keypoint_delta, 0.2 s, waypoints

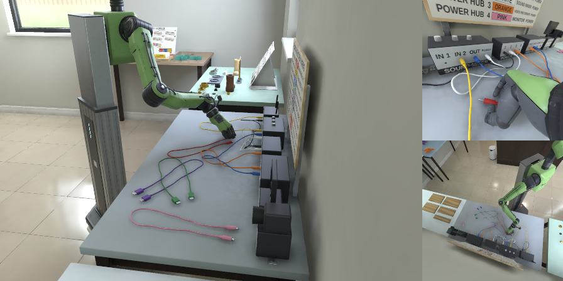R 94 654 1511, 33 91 25, 51 5 -86, 10, tips 17 29 107, 17 65 108, 6 43 74, -10 40 66. Base. Camera 663, 0 41 91, 100 0 0

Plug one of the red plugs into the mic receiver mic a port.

R505513500495499506499500498t500500500i500500500m499500500r500501500 B500500500
